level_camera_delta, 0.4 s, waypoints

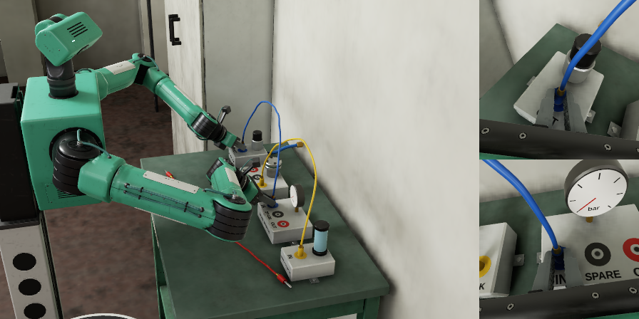R 97 1035 1625, 74 63 23, 29 0 -96, 14. L 3 1033 2006, 61 64 47, 61 0 -80, 14. Base. Camera 1103, 0 48 88, 100 0 0

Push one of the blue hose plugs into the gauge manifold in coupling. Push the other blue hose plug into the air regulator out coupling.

R499497500500500500486 L499496500500500500486 B500500500
